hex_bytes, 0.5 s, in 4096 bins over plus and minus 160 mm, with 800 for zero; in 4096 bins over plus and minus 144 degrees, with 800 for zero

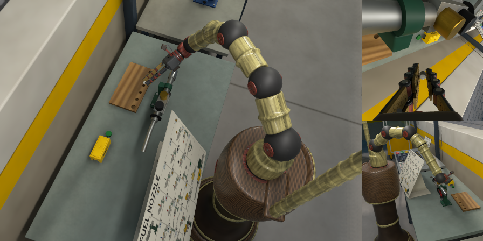R -37 1331 894, -73 44 -53, 18 -62 -76, 14. Base. Camera 1556, 8 89 45, 100 -9 0

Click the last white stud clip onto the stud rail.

ACA8BE28F8506367D6F1E800800800
